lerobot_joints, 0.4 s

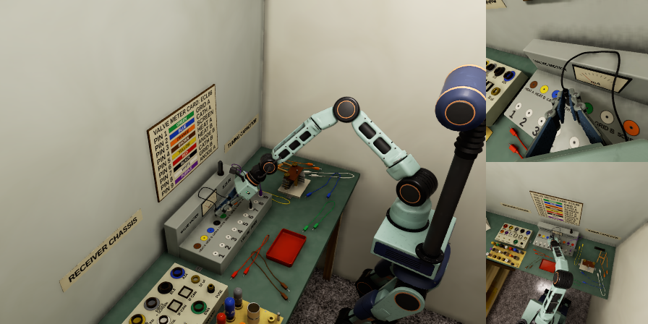R joints 10 52 37 94 153 -3 168, 682 285 137, 49 50 -71, 70 -72 -2, 11. Torso joints 380. Base. Camera -104 1265 1226, 47 -68 -56, -83 -56 0
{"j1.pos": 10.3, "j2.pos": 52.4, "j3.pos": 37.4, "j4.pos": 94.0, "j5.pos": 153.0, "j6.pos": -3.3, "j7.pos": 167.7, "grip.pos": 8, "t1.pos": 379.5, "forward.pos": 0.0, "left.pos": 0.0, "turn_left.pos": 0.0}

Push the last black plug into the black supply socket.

{"j1.pos": 10.1, "j2.pos": 54.1, "j3.pos": 36.6, "j4.pos": 94.4, "j5.pos": 152.7, "j6.pos": -0.9, "j7.pos": 167.3, "grip.pos": 0, "t1.pos": 379.6, "forward.pos": 0.0, "left.pos": 0.1, "turn_left.pos": 0.0}
